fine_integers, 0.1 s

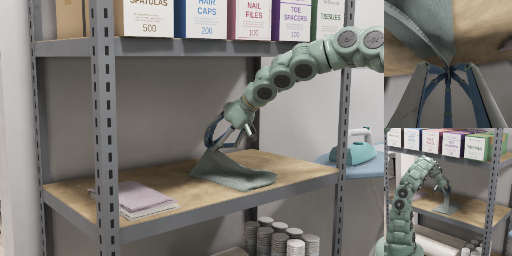R 665 110 1059, 73 6 -68, 58 48 66, 7, tips 0 -11 192, 12 -4 193, 6 8 194, -5 7 195, -6 -2 194. Camera -379 970 1329, 79 -59 -16, -60 -80 0
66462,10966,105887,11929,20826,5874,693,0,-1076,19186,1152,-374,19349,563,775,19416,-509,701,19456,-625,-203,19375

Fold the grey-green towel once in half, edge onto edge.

66442,10997,105853,11928,20832,5867,2633,0,1387,17978,-2462,830,17290,-1685,-2322,17246,1748,-2409,17179,3195,1054,17122
